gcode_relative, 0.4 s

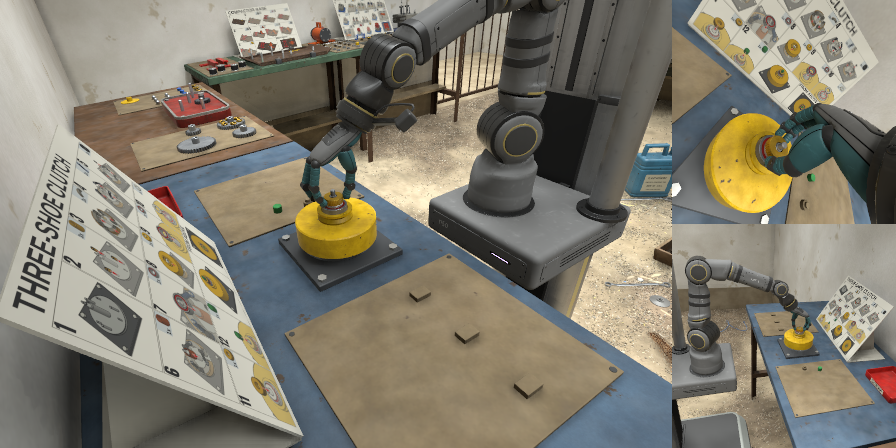R 475 2 103, 0 0 -100, 98 -19 0, 29, tips 13 17 104, 20 58 105, 6 59 105. Base. Camera 731 495 405, -39 -75 -54, -86 51 -8

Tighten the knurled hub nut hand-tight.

G91 G1 X0.0 Y0.0 Z0.0 A0.0 B0.0 C-0.7 S9.7
M100 (thumb) 1.5 17.5 -6.3
M100 (index) -1.7 -9.7 -2.3
M100 (middle) -0.6 -9.0 -2.5
